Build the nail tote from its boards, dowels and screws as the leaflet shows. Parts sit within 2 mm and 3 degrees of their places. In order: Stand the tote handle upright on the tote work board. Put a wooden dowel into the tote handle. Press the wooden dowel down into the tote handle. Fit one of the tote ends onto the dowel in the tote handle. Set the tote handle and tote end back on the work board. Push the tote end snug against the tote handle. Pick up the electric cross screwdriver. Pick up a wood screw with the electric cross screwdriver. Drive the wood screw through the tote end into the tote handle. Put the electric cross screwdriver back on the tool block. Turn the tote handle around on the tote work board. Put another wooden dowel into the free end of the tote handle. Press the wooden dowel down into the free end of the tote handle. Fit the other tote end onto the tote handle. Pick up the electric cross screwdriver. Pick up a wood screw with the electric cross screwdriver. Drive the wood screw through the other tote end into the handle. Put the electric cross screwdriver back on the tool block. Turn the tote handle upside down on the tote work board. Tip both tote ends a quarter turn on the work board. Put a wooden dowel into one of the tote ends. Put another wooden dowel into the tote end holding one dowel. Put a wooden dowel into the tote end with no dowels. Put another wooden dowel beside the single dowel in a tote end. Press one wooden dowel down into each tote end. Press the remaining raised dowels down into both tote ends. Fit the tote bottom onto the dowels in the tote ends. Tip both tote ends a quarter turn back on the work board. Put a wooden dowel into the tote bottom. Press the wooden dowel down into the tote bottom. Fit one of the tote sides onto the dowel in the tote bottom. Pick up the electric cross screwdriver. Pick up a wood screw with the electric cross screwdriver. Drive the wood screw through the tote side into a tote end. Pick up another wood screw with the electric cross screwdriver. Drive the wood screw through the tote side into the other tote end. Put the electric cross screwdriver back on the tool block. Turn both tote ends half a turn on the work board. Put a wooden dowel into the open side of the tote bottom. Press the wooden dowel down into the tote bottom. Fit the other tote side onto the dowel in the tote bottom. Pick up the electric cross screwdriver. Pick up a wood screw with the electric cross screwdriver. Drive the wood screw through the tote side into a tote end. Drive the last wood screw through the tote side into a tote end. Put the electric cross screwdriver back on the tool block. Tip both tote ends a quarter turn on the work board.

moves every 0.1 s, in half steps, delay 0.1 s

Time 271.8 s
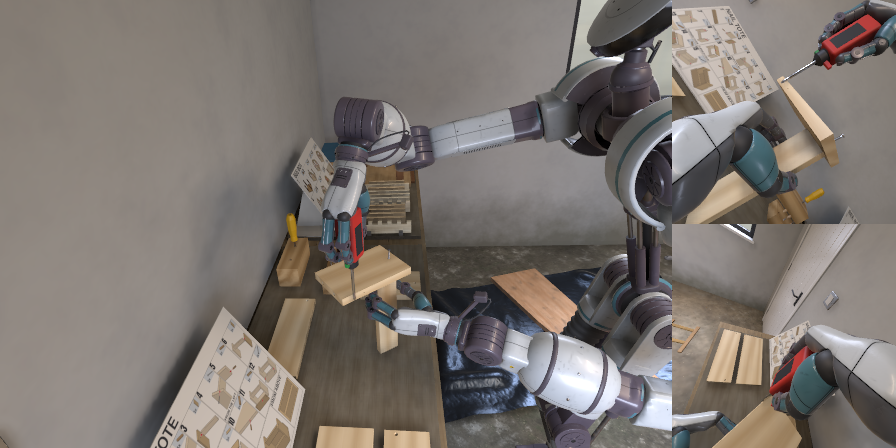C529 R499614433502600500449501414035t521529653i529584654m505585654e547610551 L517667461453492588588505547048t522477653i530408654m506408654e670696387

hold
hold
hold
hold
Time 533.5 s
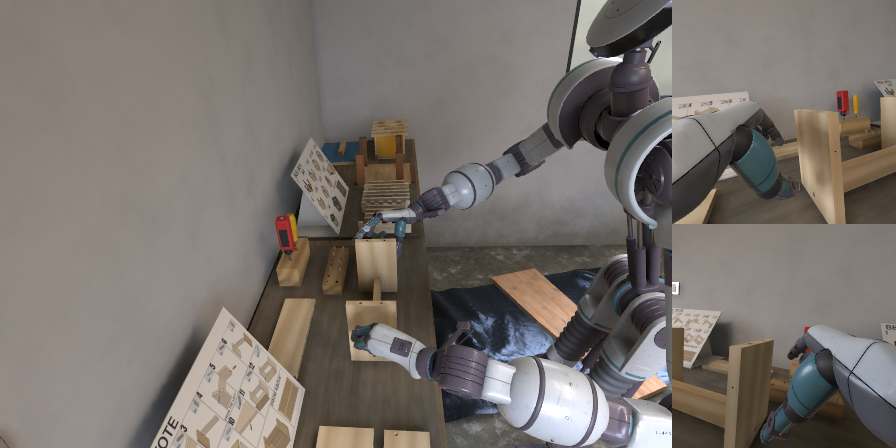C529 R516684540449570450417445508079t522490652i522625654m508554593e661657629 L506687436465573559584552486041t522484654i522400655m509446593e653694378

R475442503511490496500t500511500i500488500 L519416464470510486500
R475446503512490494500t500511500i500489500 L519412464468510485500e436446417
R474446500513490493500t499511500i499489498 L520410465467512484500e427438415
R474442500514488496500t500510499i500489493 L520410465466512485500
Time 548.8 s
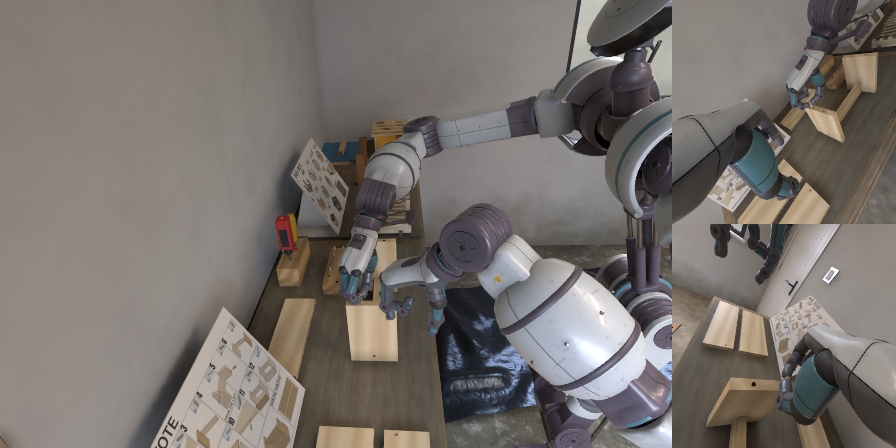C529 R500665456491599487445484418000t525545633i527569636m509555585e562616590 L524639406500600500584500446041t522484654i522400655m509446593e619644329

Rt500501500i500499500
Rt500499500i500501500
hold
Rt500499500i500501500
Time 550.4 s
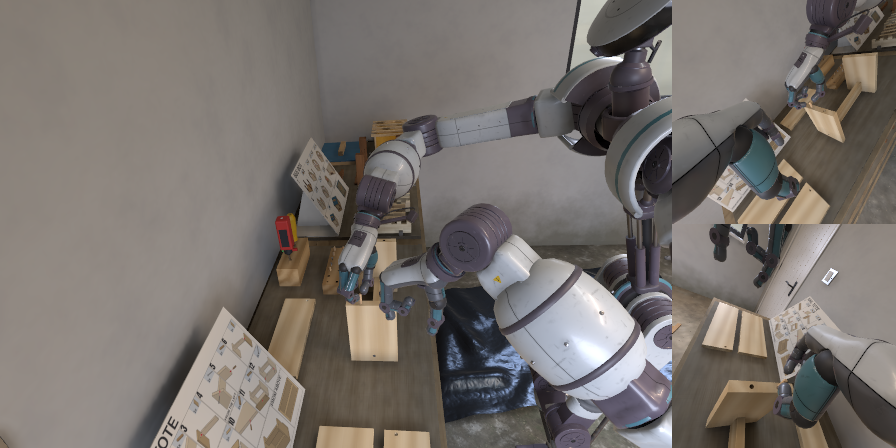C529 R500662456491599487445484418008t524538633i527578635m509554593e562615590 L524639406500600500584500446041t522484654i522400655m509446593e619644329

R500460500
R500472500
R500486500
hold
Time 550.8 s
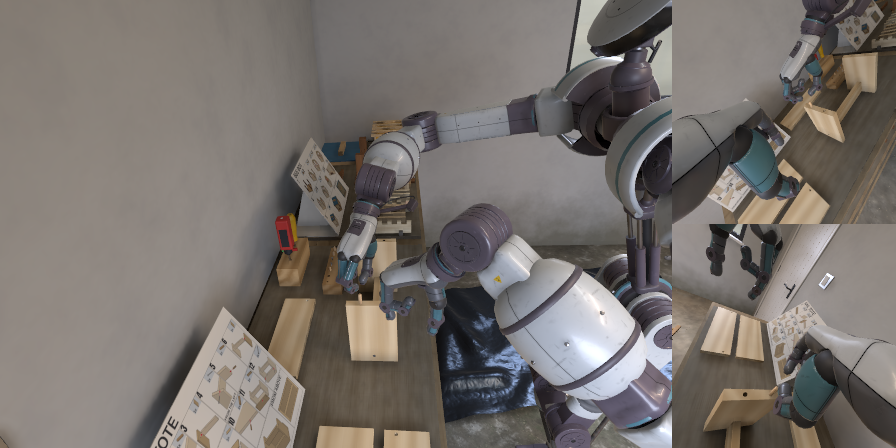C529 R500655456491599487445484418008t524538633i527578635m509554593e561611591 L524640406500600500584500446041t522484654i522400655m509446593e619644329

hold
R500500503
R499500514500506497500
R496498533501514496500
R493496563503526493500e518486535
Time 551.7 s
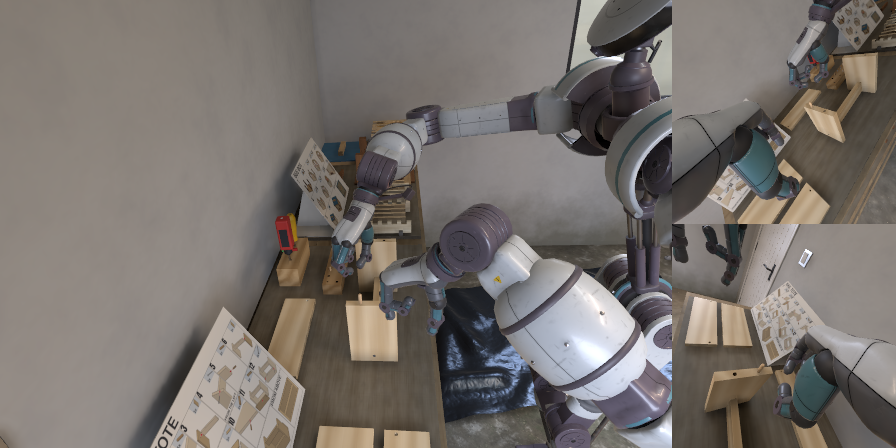C529 R498654472496600491427491432008t524538633i527578635m509554593e567608600 L524639406500600500584500446041t522484654i522400655m509446593e619644329

R487490612509548489500e532474549
R488492611508548491500e534478548
R489492609508548493500e535484543
R488500611507548495500e534488540
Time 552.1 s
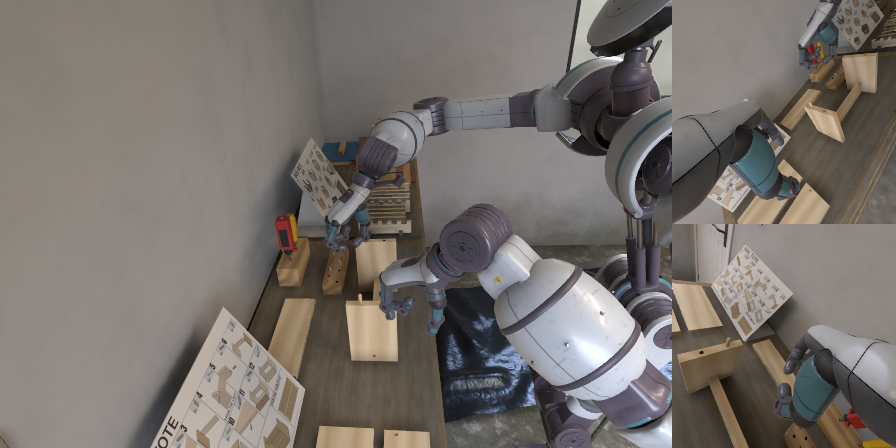C529 R496652495501600496408499460008t524538633i527578635m509554593e574605610 L524639406500600500584500446041t522484654i522400655m509446593e619644329

R489508609507548495500e532492536
R490528605508548496500e531502532
R491542598507548498500e528512525
R490556595507550501500e528520523
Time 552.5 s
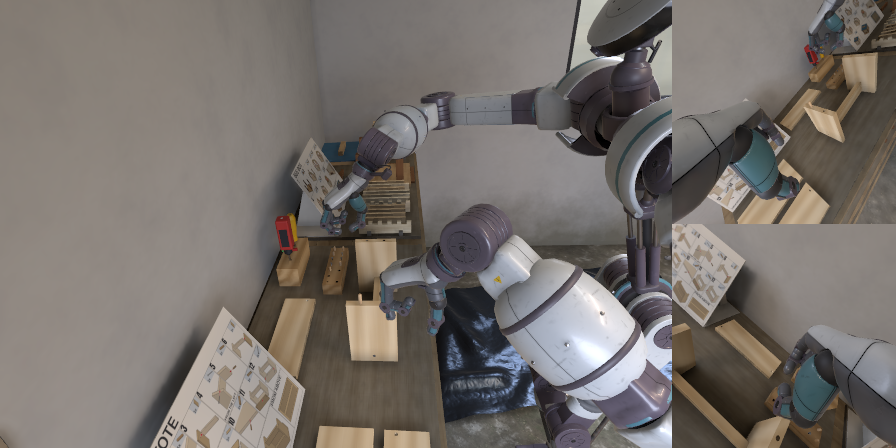C529 R494653517504600498400503492008t524538633i527578635m509554593e581604618 L524640406500600500584500446041t522484654i522400655m509446593e619644329

R492562593507550503500e526524518
R494568593507548503500e524526514
R493566592508548506500e524526512
R492566593508548509500e521528509
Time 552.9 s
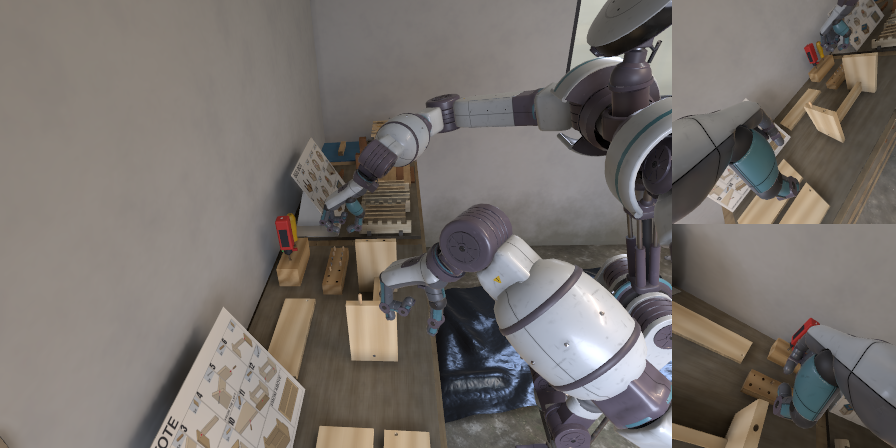C529 R492665536502600500403502526008t524538633i527578635m509554593e587608622 L524640406500600500584500446041t522484654i522400655m509446593e619644329

R493568592508548509500e519532508
R493570592508548512500e517534504
R491566591510546513500e514532501
R492566586510544513500e513532497
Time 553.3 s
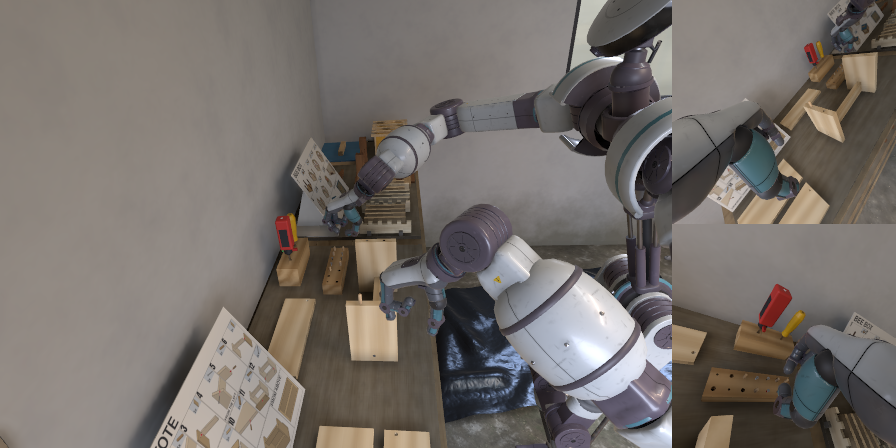C529 R491676552498600504415496552008t524538633i527578635m509554593e591614624 L524640406500600500584500446041t522484654i522400655m509446593e619644329

R496570579508540512500e509536495
R496564559505530509500e506532492
R497560539505520507500e500528490
R499546517503510503500
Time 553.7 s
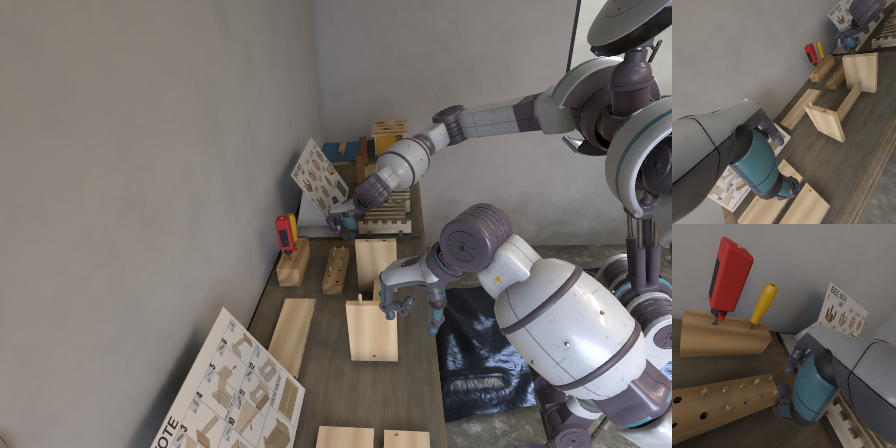C529 R489690571491599511436486575008t524538633i527578635m509554593e594620624 L524639406500600500584500446041t522484654i522400655m509446593e619644329

R499532504
hold
hold
hold
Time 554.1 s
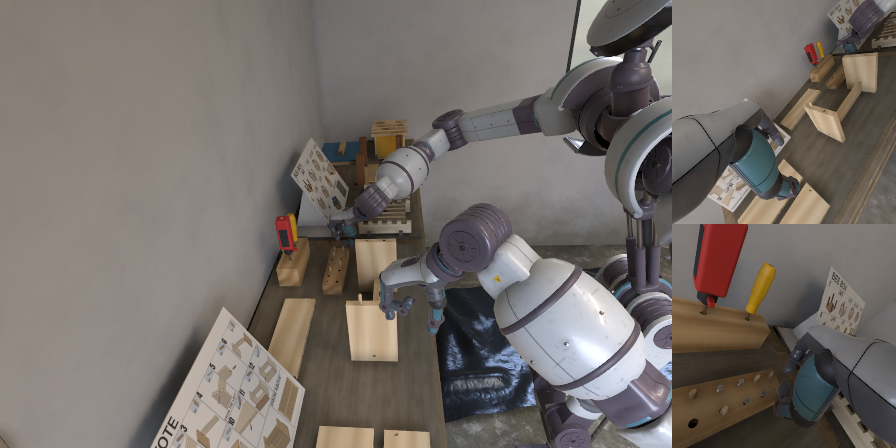C529 R489697573490599512440484578008t524538633i527578635m509554593e593623623 L524639406500600500584500446041t522484654i522400655m509446593e619644329

R503508500
R503516500
R503522500
R503522500
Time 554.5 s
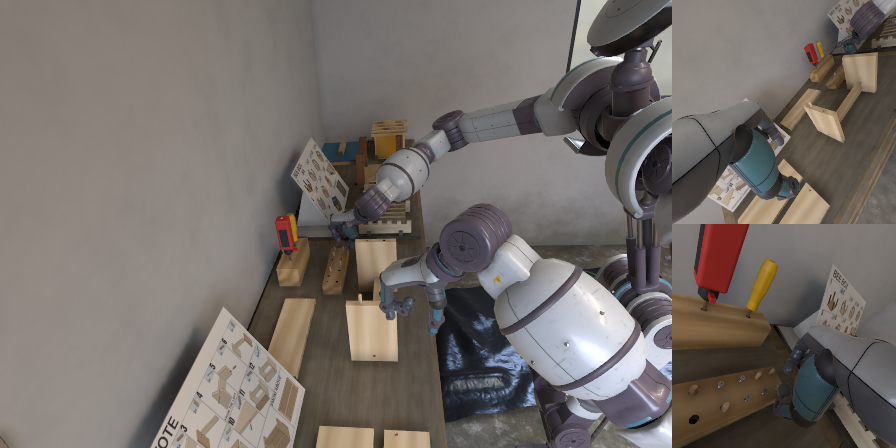C529 R489699573490599512439484578008t524538633i527578635m509554593e593624623 L524640406500600500584500446041t522484654i522400655m509446593e619644329

R502522501
R502520501
R500516500
R500512500
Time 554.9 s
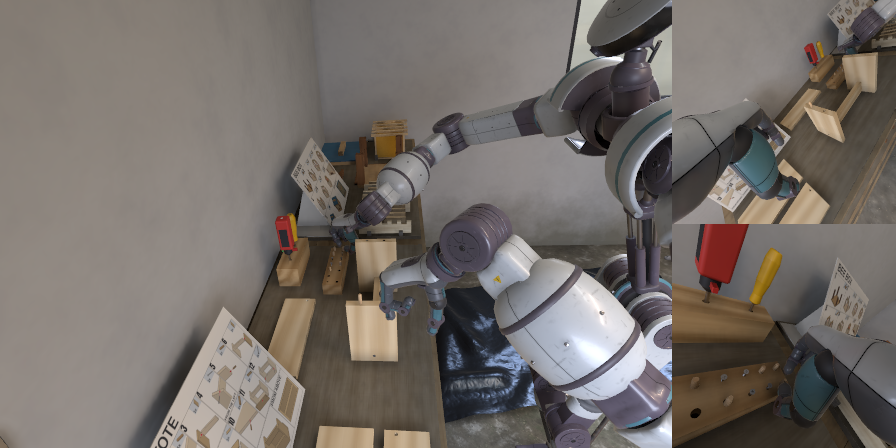C529 R490703573490599512439484578008t524538633i527578635m509554593e594626622 L524639406500600500584500446041t522484654i522400655m509446593e619644329

hold
hold
hold
R502504501
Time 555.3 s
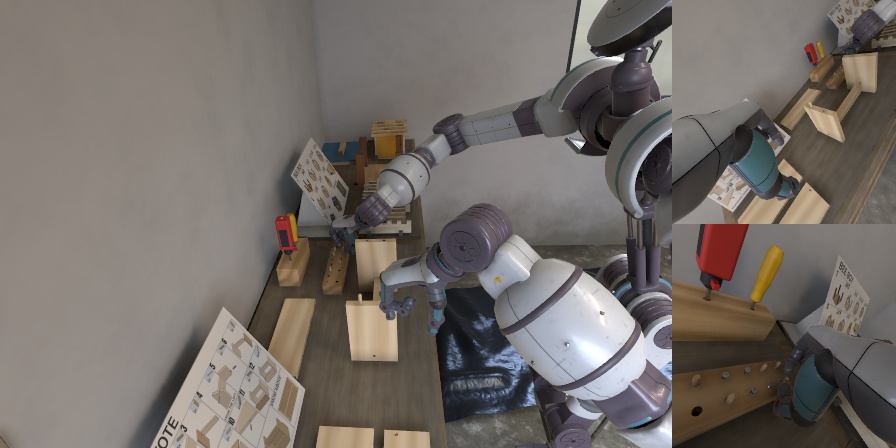C529 R490704573490599512439484578007t524539633i527578635m509554593e594627621 L524639406500600500584500446041t522484654i522400655m509446593e619644329

hold
hold
R499504502t499500501
hold
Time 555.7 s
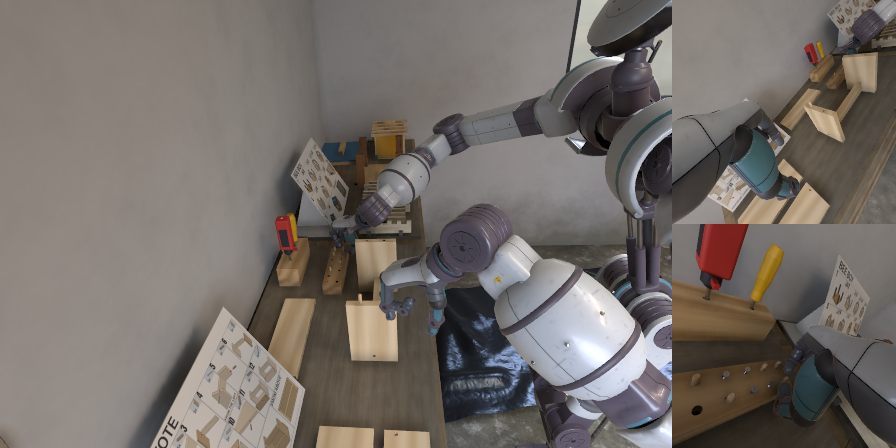C529 R490704573490599512439484578007t525539632i527578635m509554593e594627622 L524640406500600500584500446041t522484654i522400655m509446593e619644329

hold
Rt499499502
hold
hold
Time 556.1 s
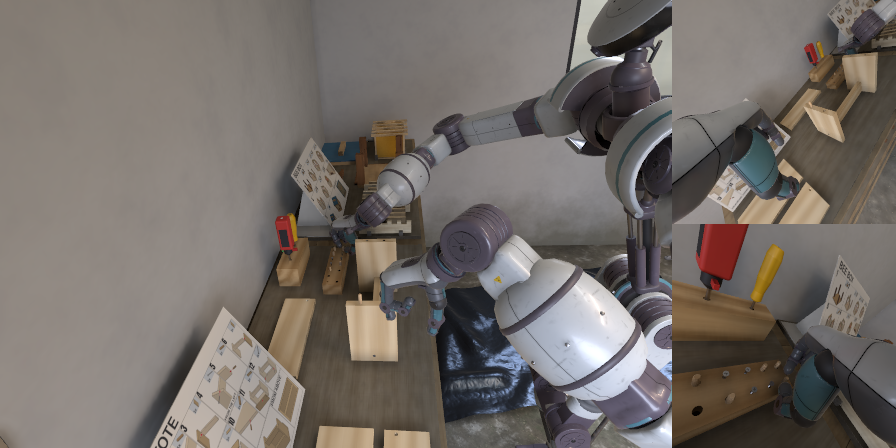C529 R490704573490599512439484578006t524540633i527578635m509554593e594627622 L524640406500600500584500446041t522484654i522400655m509446593e619644329

hold
Rt500498501
hold
Rt500501501i500498501
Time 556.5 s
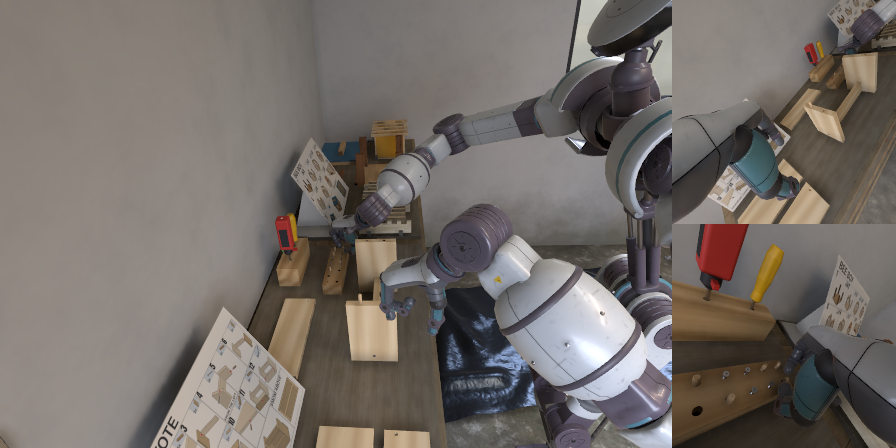C529 R490704573490599512439484578006t524539633i527578635m509554593e594627622 L524640406500600500584500446041t522484654i522400655m509446593e619644329

Rt500504500i500496500
Ri500495500
Ri500495500
R499502502t500502500i501495500
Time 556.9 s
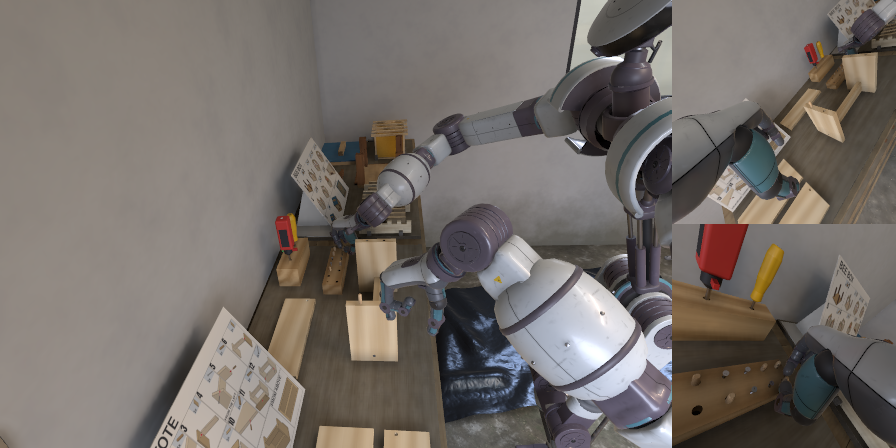C529 R490704573490599512439484578001t524543633i527574635m509554593e594627622 L524640406500600500584500446041t522484654i522400655m509446593e619644329

Rt500502501i501495500
Rt500502501i501495500
Rt500499501i500495500
Rt500500499i500499499
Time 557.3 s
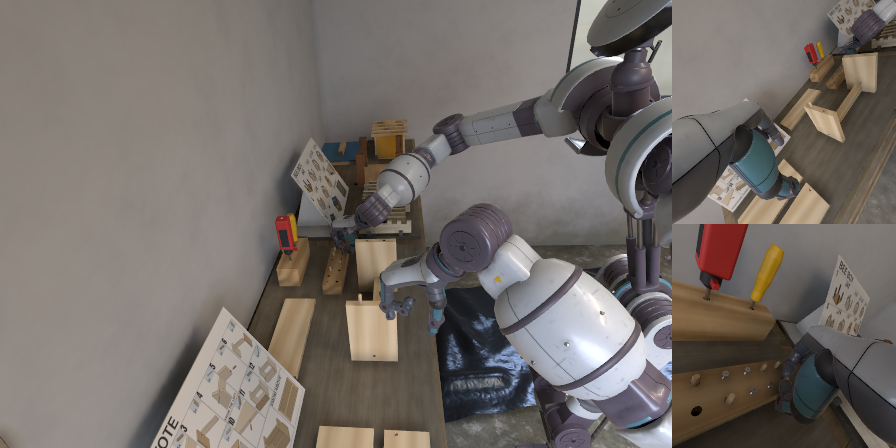C529 R490704573490599512439484578000t524544633i528569636m509554593e594627622 L524639406500600500584500446041t522484654i522400655m509446593e619644329

R500504500t500502498i500498498m500500496
hold
R500504500t501504499i501497498
Rm500500496
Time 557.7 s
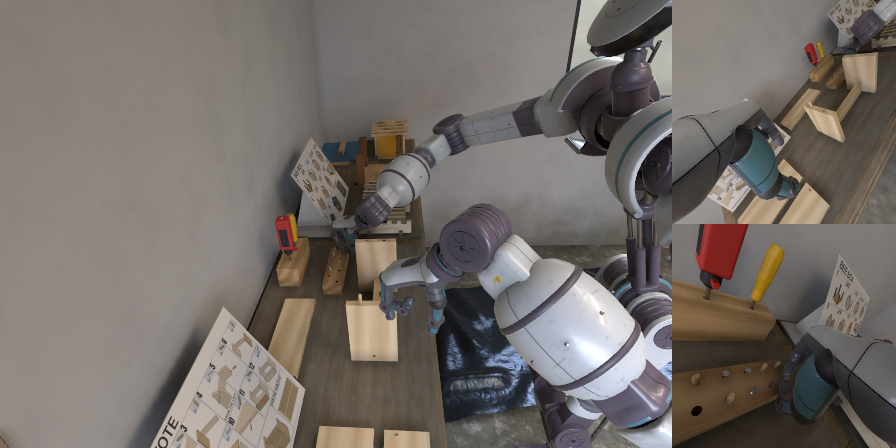C529 R490705573490599512439484578000t524544632i527569635m509554589e594627622 L524639406500600500584500446041t522484654i522400655m509446593e619644329

Rm500500496
R499504502i500497499m500500496
Rm500500496
hold
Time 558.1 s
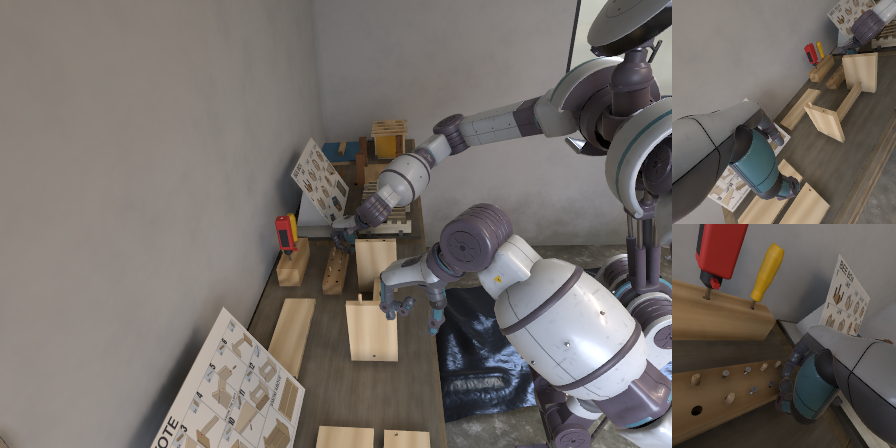C529 R490705573490599512439484578000t524545632i527569635m509555585e594627621 L524639406500600500584500446041t522484654i522400655m509446593e619644329

Rm500500497
hold
hold
hold
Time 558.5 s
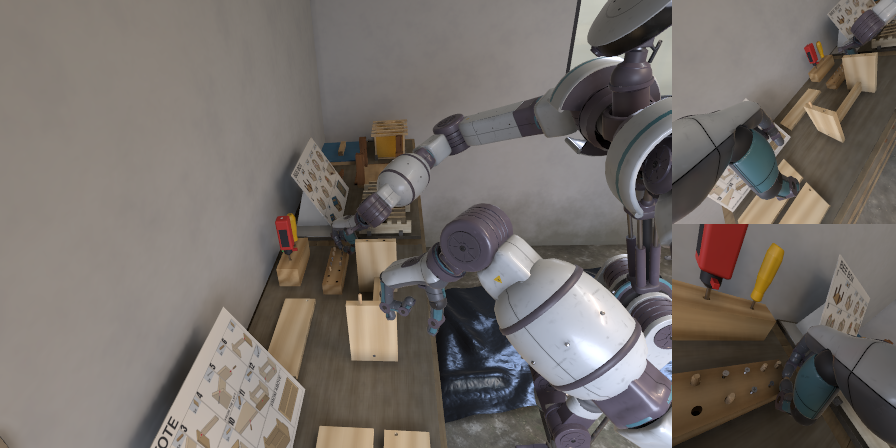C529 R490705573490599512439484578000t524545632i527569635m509555581e594627621 L524639406500600500584500446041t522484654i522400655m509446593e619644329

hold
hold
hold
R500500500
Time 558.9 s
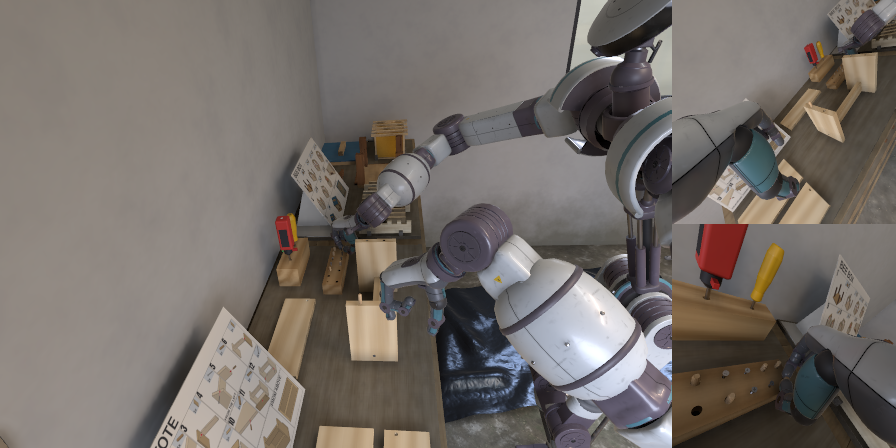C529 R490705573490599512439484578000t524545632i527569635m509555581e594627621 L524639406500600500584500446041t522484654i522400655m509446593e619644329

R500496500
R500490500
R499482502
R500472500
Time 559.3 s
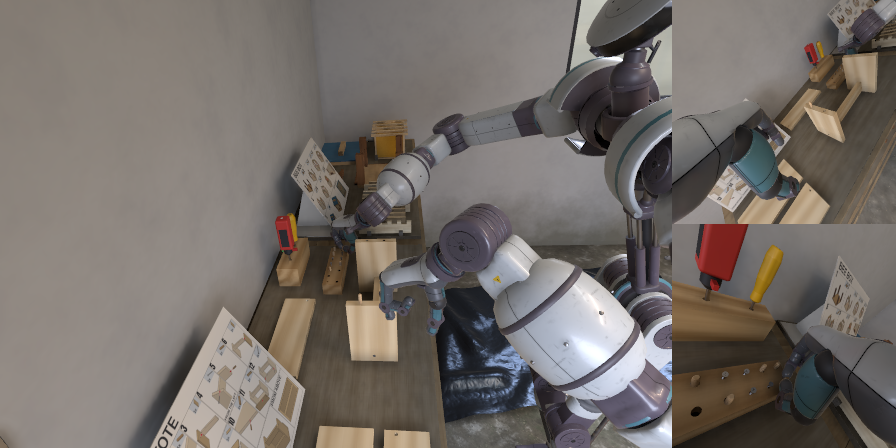C529 R490704573490599512439484578000t524545632i527569635m509555581e594627622 L524639406500600500584500446041t522484654i522400655m509446593e619644329

R500466500
R501452496
R501440493500496500500e498472512
R501420486500490500500e500460516
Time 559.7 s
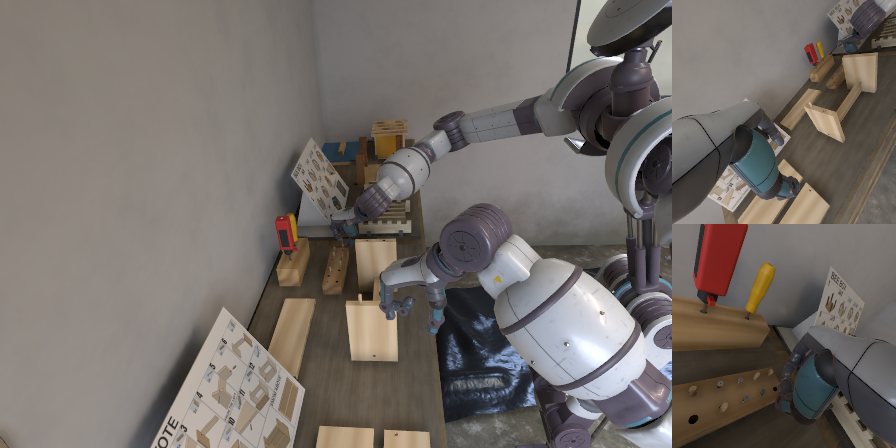C529 R490697573490599512439484578000t524545633i527569635m509555581e594624623 L524639406500600500584500446041t522484654i522400655m509446593e619644329

R505406481501484498500e502454520
R507394472501478498500e507452521
R508392468500476500500e507454521
R506390464500474500500e505452519
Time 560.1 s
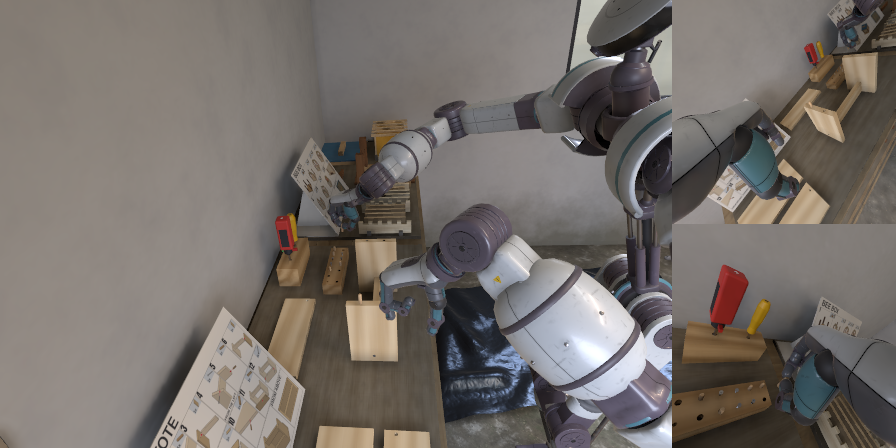C529 R491677568489599512430484570000t524545633i527569635m509555581e595616626 L524640406500600500584500446041t522484654i522400655m509446593e619644329

R507398462498474499500e502456514
R510416446498474499500e493466505
R512438430498474499500e485478493
R520468408501474498500e472494480
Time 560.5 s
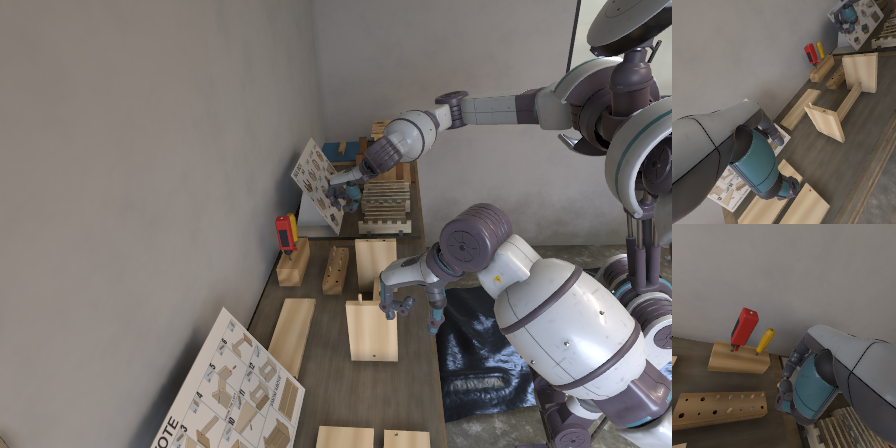C529 R493657559486599509419483556000t524545633i527569635m509555581e595607629 L524639406500600500584500446041t522484654i522400655m509446593e618644329

R521486394500474500500e464502471
R523500385500474500500e459508465
R520502385498474499500e456510462
R523498385498474499500e454510458
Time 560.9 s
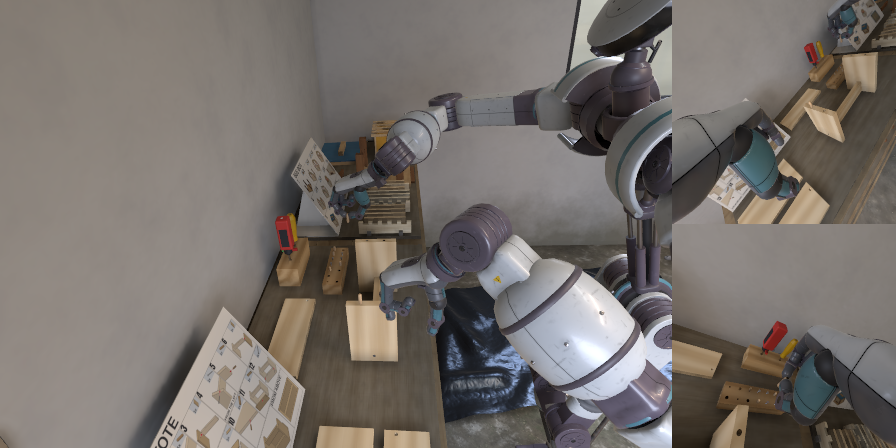C529 R497655538485599508410483541000t524545633i527569635m509555581e588607624 L524640406500600500584500446041t522484654i522400655m509446593e619644329

R523502385498474499500e452512454
R523500385500474500500e453510450
R523500385500474500500e453510447
R523500385498474499500e454510445
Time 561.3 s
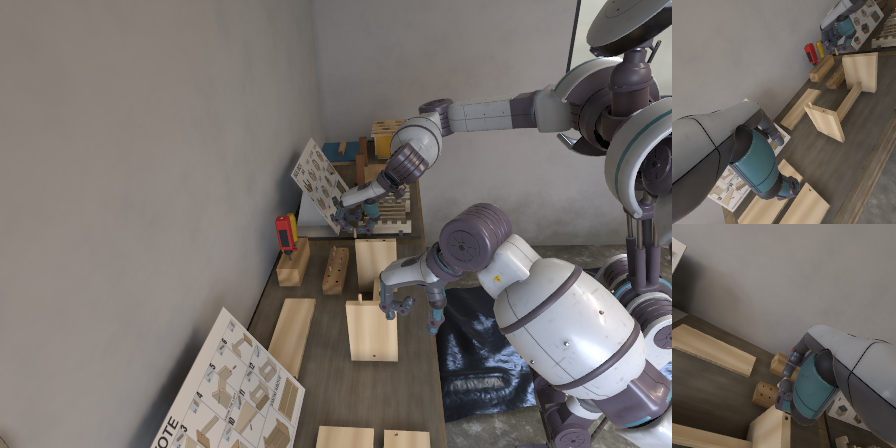C529 R501654515484599505404484524000t524545633i527569635m509555581e579609615 L524639406500600500584500446041t522484654i522400655m509446593e618644329

R523502385498474499500e454510442
R522500387497474500500e455508438
R523500385499474502500e455506435
R523502385498474499500e457508432
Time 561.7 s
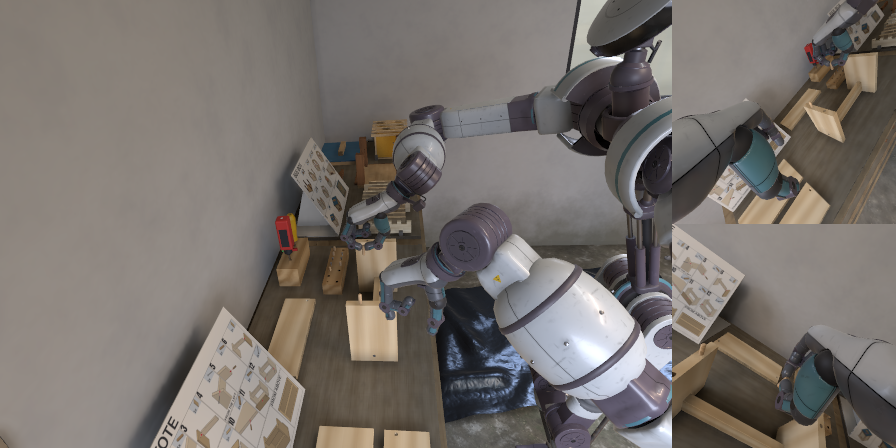C529 R505655491484599502402484506000t524545633i527569635m509555581e569611603 L524639406500600500584500446041t522484654i522400655m509446593e618644329

R523500385498474499500e457506429
R521502391498476499500e463506431
R520508398499478502500e467510435
R514514422499482502500e479512450
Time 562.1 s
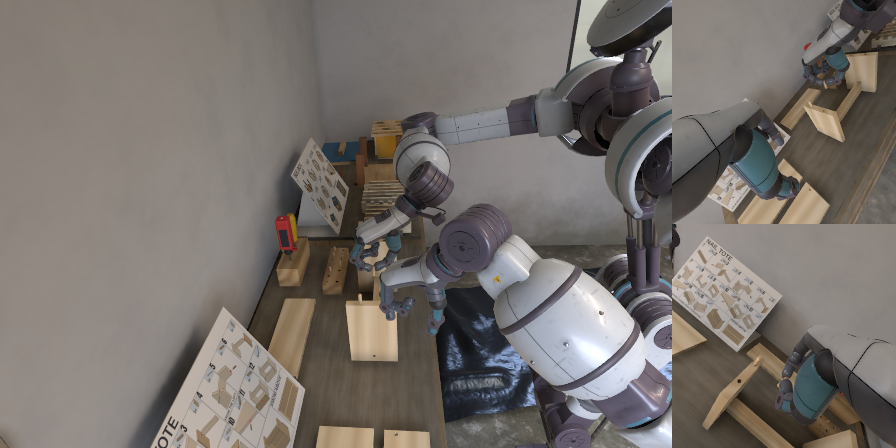C529 R510655469485599499402485490000t524545633i527569635m509555581e560612589 L524640406500600500584500446041t522484654i522400655m509446593e618644329

R511526448498488499500
R506528477498494499500
R502522494
R499514502
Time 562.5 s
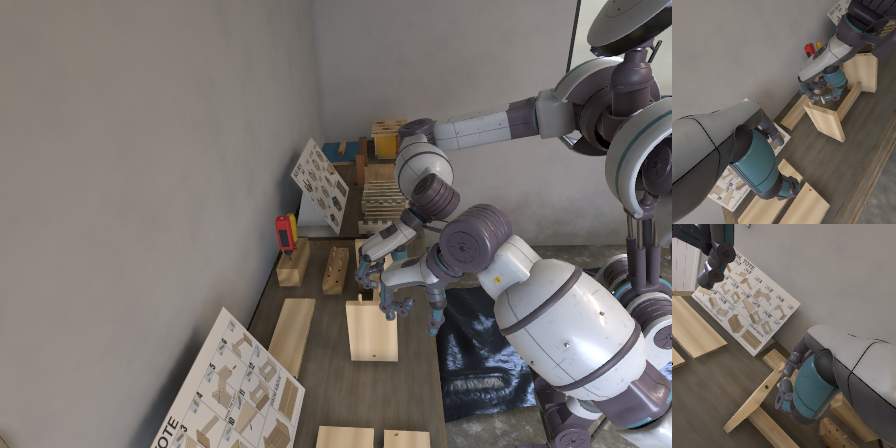C529 R512660459485599498403485482000t524545633i527569635m509555581e557615581 L524640406500600500584500446041t522484654i522400655m509446593e619644329

hold
hold
hold
hold
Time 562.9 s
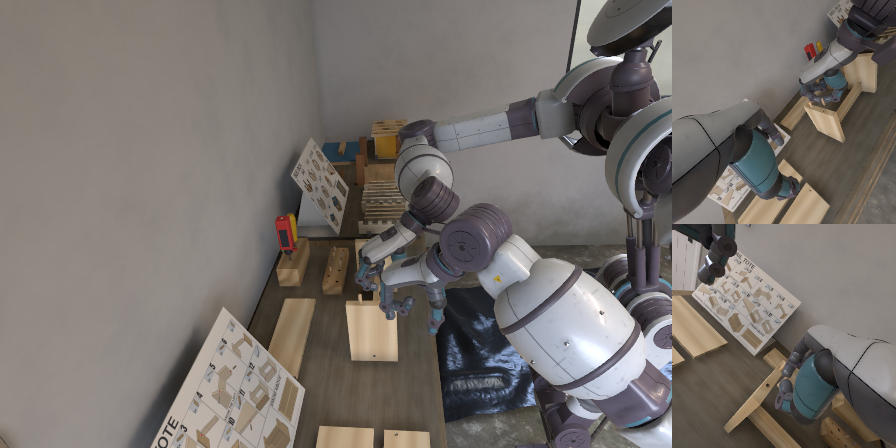C529 R512661459485599498403484482000t524545633i527569635m509555581e558616581 L524639406500600500584500446041t522484654i522400655m509446593e619644329

R502502494
R503506487
R505510481
R503510480
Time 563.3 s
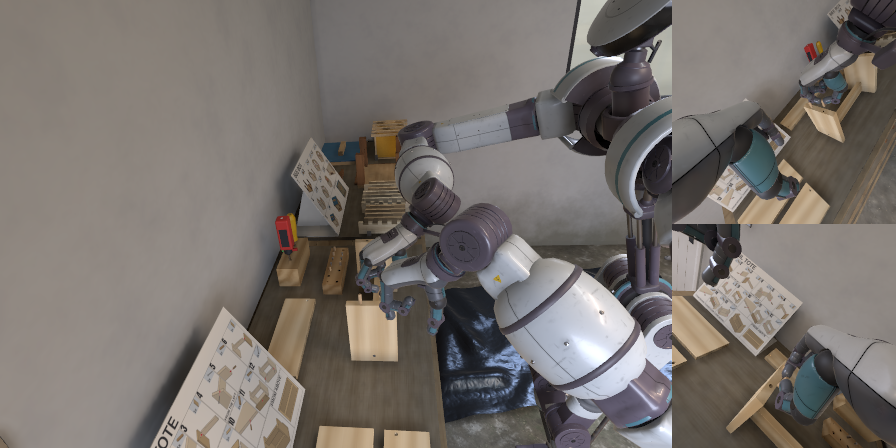C529 R512662458485599498403484482000t524545633i527569635m509555581e557617580 L524639406500600500584500446041t522484654i522400655m509446593e619644329

R504510485
R502508491
R501506498
hold
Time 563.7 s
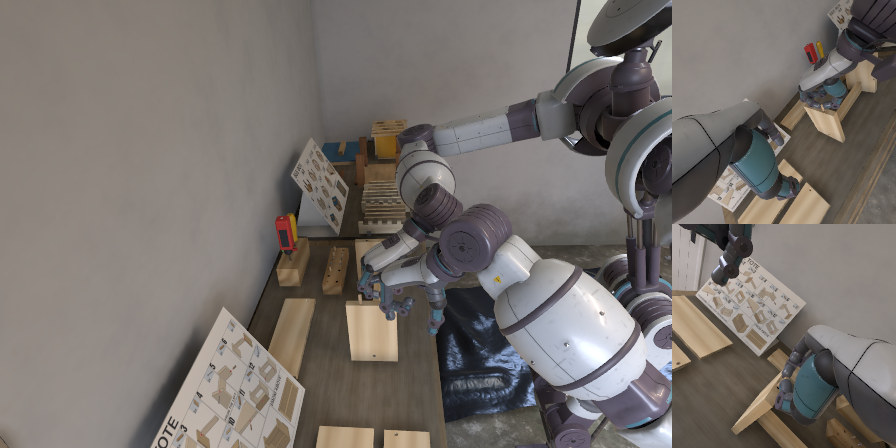C529 R512663455485599498403484482000t524545633i527569635m509555581e557618577 L524639406500600500584500446041t522484654i522400655m509446593e619644329

hold
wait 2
R500502500
R500504500
R499506502
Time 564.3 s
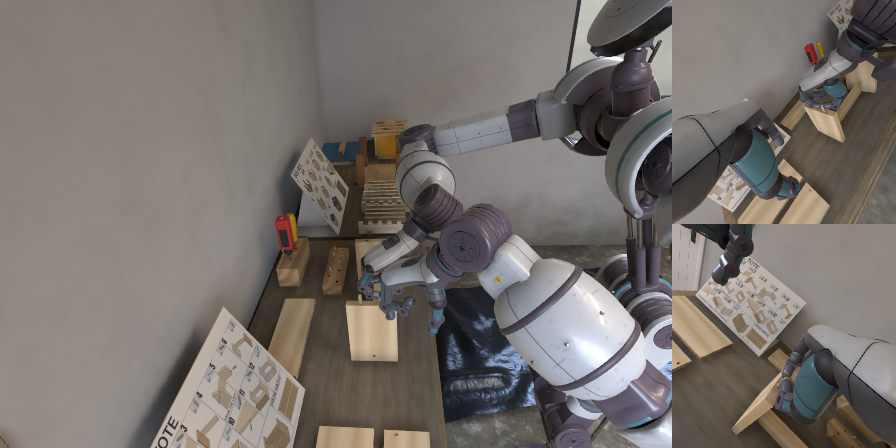C529 R512664455485599498403484482000t524545633i527569635m509555581e557618577 L524639406500600500584500446041t522484654i522400655m509446593e619644329

hold
R500504500e499496502
R500506500e499496502
R500506500
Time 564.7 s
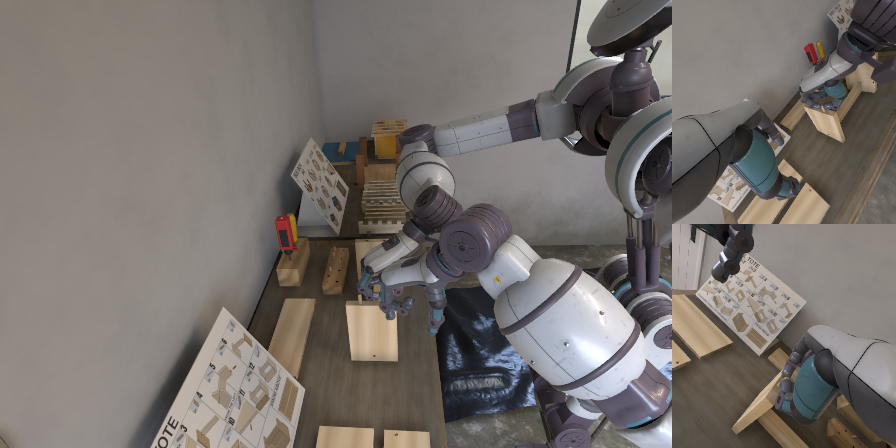C529 R512665455485599498403484482000t524545633i527569635m509555581e557619577 L524639406500600500584500446041t522484654i522400655m509446593e619644329

R500504500
R501500498
hold
hold
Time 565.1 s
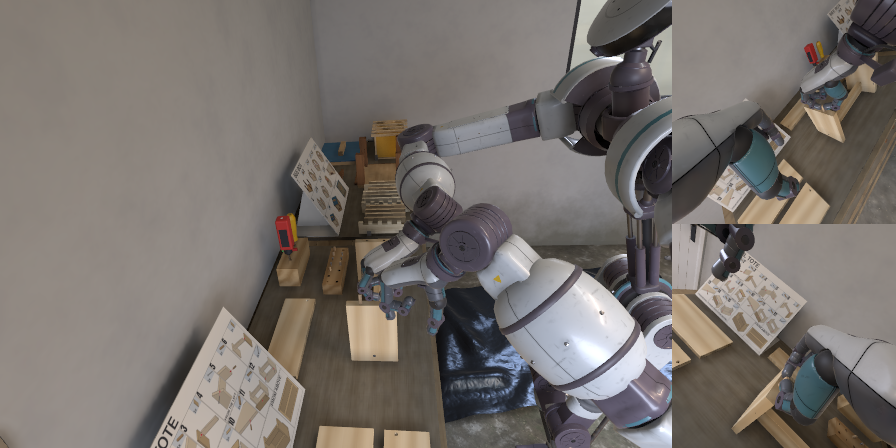C529 R512665455485599498403484482000t524545632i527569635m509555581e557618577 L524639406500600500584500446041t522484654i522400655m509446593e619644329

R500500500
hold
hold
hold
